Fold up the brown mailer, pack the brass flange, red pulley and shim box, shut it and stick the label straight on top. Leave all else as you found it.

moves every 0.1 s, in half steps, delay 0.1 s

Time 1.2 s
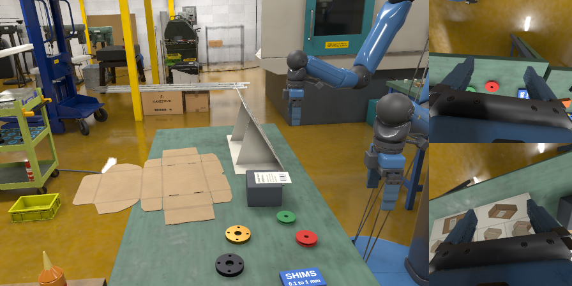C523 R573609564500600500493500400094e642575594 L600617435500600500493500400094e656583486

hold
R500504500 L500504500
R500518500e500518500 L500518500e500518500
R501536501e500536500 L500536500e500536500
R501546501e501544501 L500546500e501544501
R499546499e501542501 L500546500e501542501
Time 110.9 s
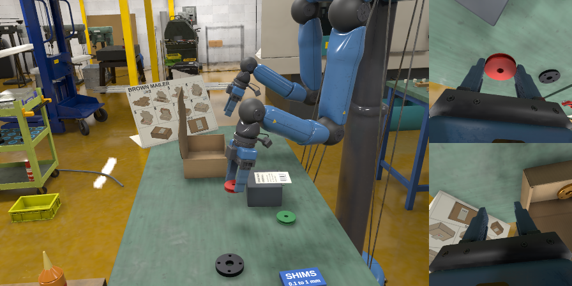C523 R508616617457590498505500400050e604599622 L504626478476597491534499406057e587599510

L437486641501512501500
L446486646501514501500
L456486647501514501500
L468486645503512500500
L484488641503512500500
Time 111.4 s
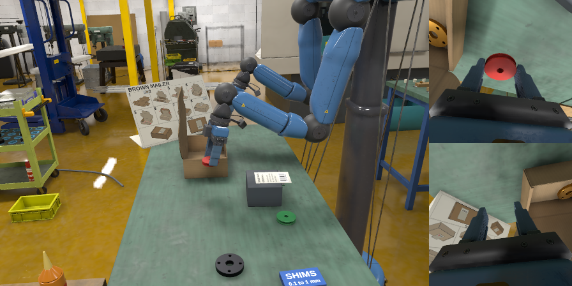C523 R508616617457590498505500400050e604599622 L489623517475597493523499403057e576598516

L498488637501512501500
L505488627501512501500
L508492620501512499500
L508504609501512499500
L506522593500512500500
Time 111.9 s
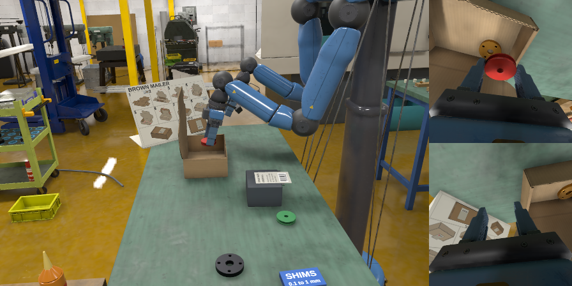C523 R508616617457590498505500400050e604599622 L489621552475597496512499401057e571595526

L502552559501512501500
L502578524503512500500
L502580504
L500568497
L500564497
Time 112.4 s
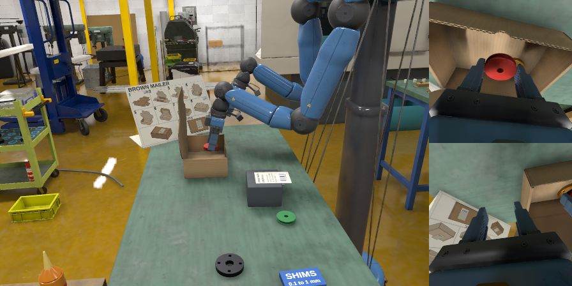C523 R508616617457590498505500400050e604599622 L490637563474597499504500400057e574596526

L501560499
L500546500
L500528500
L501516499
L501510499500500500510
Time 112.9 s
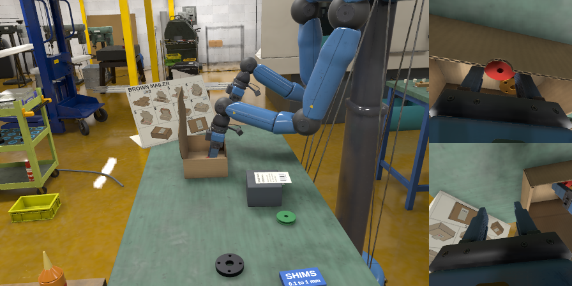C523 R508616617457590498505500400050e604599622 L490650563474597499503500400057e575597525

L500504500500500500509
hold
hold
hold
hold
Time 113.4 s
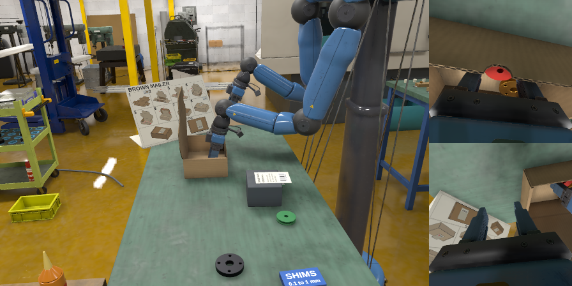C523 R508616617457590498505500400050e604599622 L490651563474597499503500400066e575597526

hold
hold
L500490500
L500448500
L500404500
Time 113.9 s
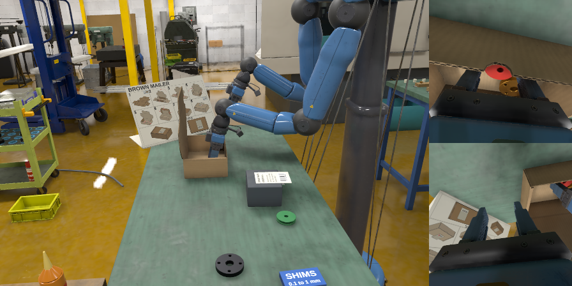C523 R508616617457590498505500400050e604599622 L490646563474597499504500400066e575596526

L500384500
L500388500
L500430500
L500476500
hold
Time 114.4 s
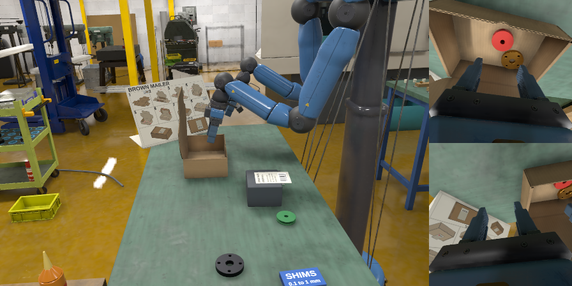C523 R508616617457590498505500400050e604599622 L490624563474597499503500400066e571595528

hold
hold
L489494462
L479488423500500500503
L475486406500498500500
L474486405500498500504
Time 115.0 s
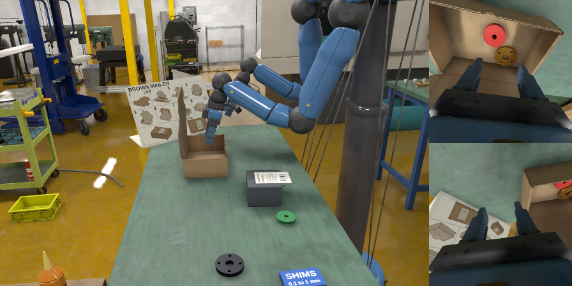C523 R508616617457590498505500400050e604599622 L487623552474597499504500400066e571595524

L471484402
L472484398499498501500
L475486389
L479488382499498499503
L490494373
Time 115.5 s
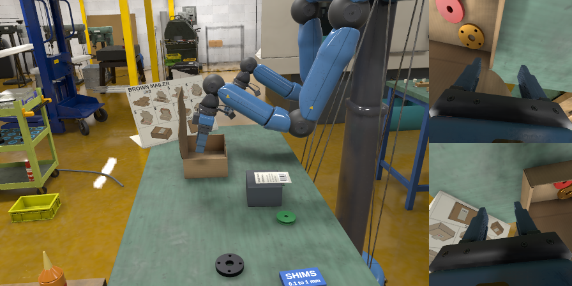C523 R508616617457590498505500400050e604599622 L479619523474597499505500400073e567595516

L502502365500498500500
L513506359499496501500
L519508356
L525510353
L533510353500498500504
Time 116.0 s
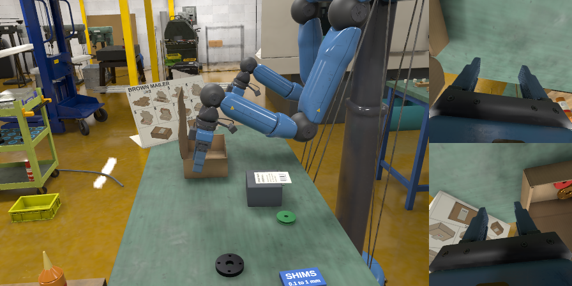C523 R508616617457590498505500400050e604599622 L482620485474597499507500400073e568595504

L547510358
L563510362497498500505
L572510367
L576510374499498499500
L578512381499496499500
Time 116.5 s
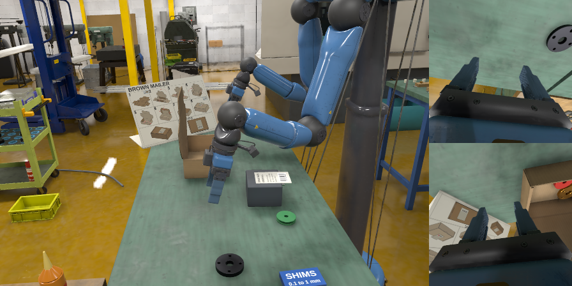C523 R508616617457590498505500400050e604599622 L497623447474597498508500400078e572594493

L580516391499496499503
L583522405
L589526419
L590530430499498501500
L585530435
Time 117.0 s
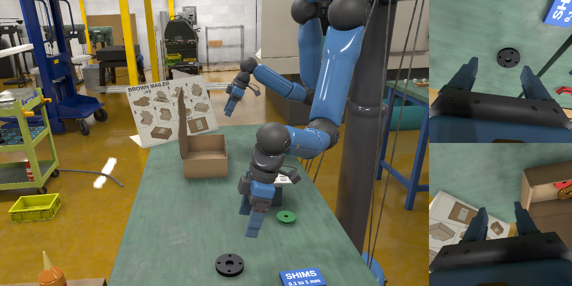C523 R508616617457590498505500400050e604599622 L518628422474597498510500400081e577593486

L581528439499498499500
L576524442
L573524445499498499500
L567522448
L541514467499498499500
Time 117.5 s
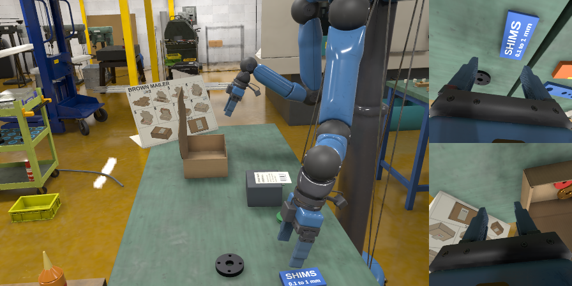C523 R508616617457590498505500400050e604599622 L542636404474597497511500401081e585592479

L514504491
hold
hold
hold
hold
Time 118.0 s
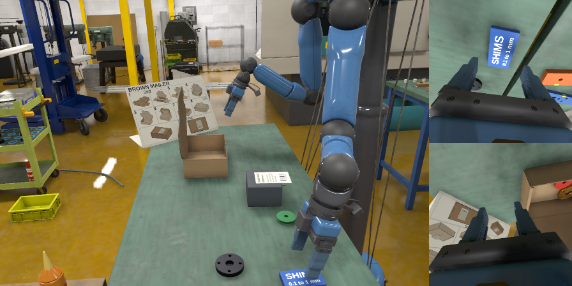C523 R508616617457590498505500400050e604599622 L545637401475597496512499401081e585592478

L501520501
L501540501
L501548501
L500546500
L500540500
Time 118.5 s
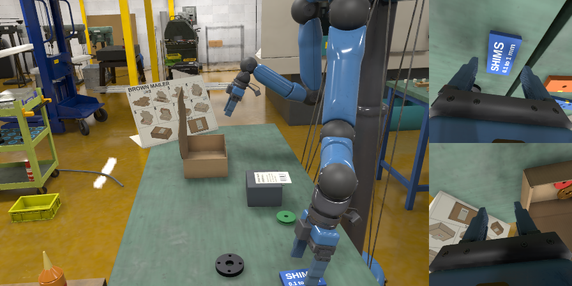C523 R508616617457590498505500400050e604599622 L545646402475597497512500401081e585592479

L500530500
L501516499
hold
L500500500
L500500500500500500462
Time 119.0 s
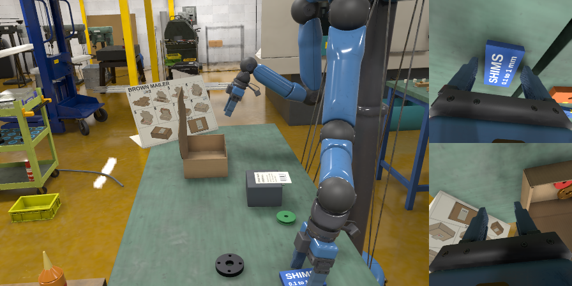C523 R508616617457590498505500400050e604599622 L545651401475597496512500401081e586592479

hold
L500498500
hold
hold
hold
hold
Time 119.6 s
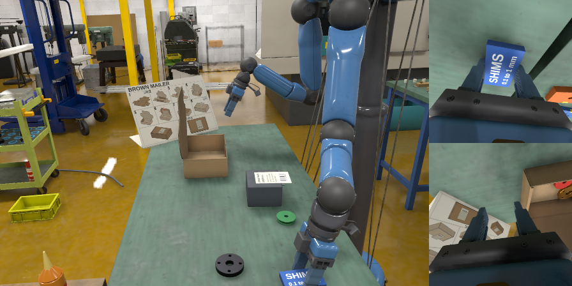C523 R508616617457590498505500400050e604599622 L545651401475597496512499401054e586592479

hold
L500498500
L500486500
L500468500
L500450500
L501436501
L500430500
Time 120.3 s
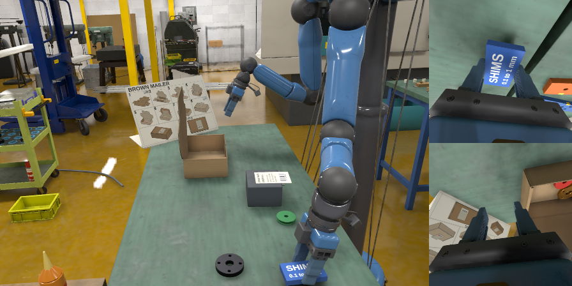C523 R508616617457590498505500400050e604599622 L545641401475597496512499401054e585592479

L500436500
L500460500
hold
hold
L500500500
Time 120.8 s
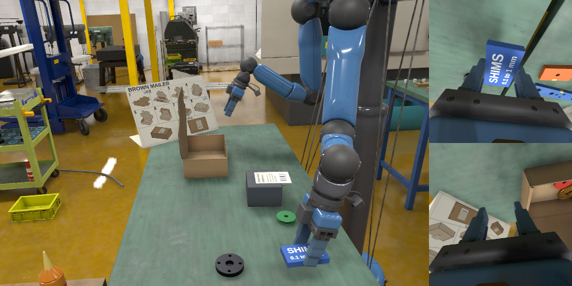C523 R508616617457590498505500400050e604599622 L545633401475597497512500401054e585592478

L497498506
L483492536
L468486569
L462482588500502500500
L459480591
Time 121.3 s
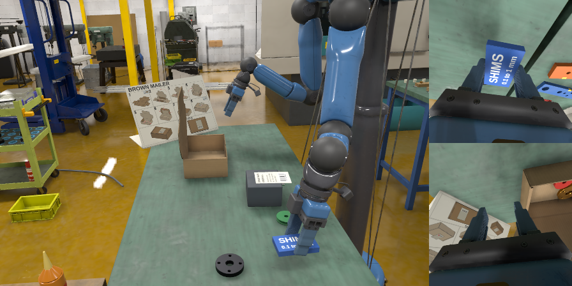C523 R508616617457590498505500400050e604599622 L540630414475597496512499401054e585595487

L457482594501502501500
L457482596
L454480602501502501500
L450478606
L449478614503502500500
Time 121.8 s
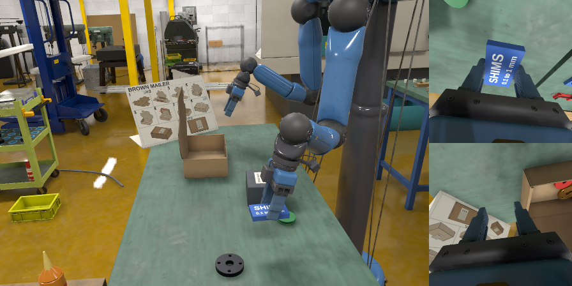C523 R508616617457590498505500400050e604599622 L527625441474597496511499401054e588599502

L446476619
L441476625501502501500
L441478631501504501500
L444484636
L447490642
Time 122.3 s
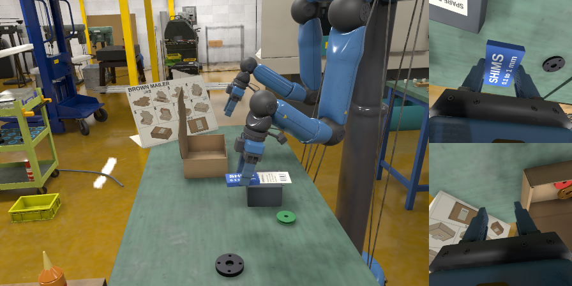C523 R508616617457590498505500400050e604599622 L512619476475597497509499400054e590600510

L449494646501502501500
L450498648
L450500648
L450500645503502500500
L451500643503504500500
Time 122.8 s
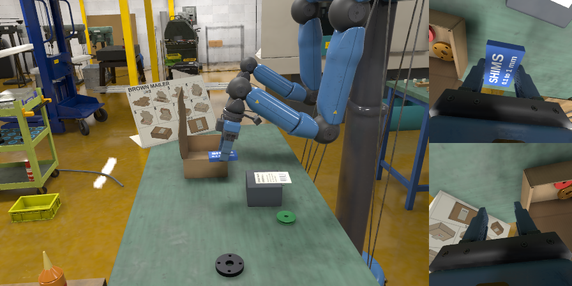C523 R508616617457590498505500400050e604599622 L499619516475597497508499400054e585599514

L453500642
L454500637501502501500
L455500630501502501500
L459500623
L460498619501502501500
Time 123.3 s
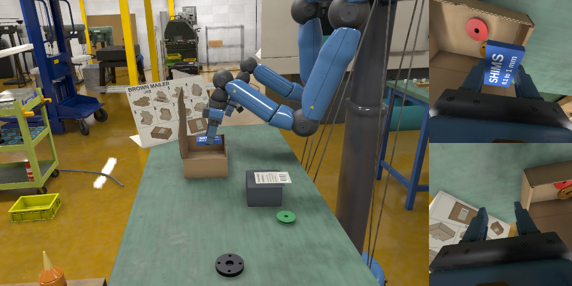C523 R508616617457590498505500400050e604599622 L487619552474597498506499400054e570595525

L463498613
L464502606503502500500
L468512596501504499500
L472528583
L482556552501502501500
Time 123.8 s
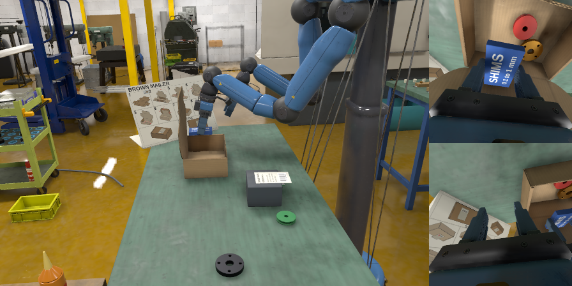C523 R508616617457590498505500400050e604599622 L478623579475597498504499400054e558587539

L491578522
L499578504
L500566500
L499562499
L499560499
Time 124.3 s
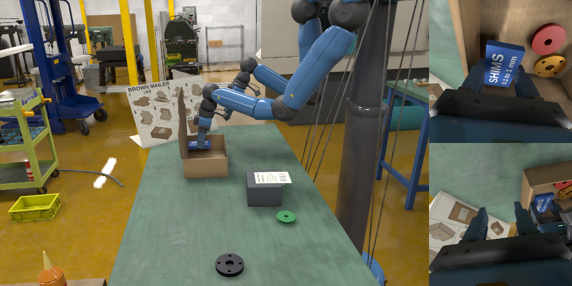C523 R508616617457590498505500400050e604599622 L477642582474597499503500400054e559588539

L500546500
L500528500
L500514500
L501508499500500500510
L500504500500500500508
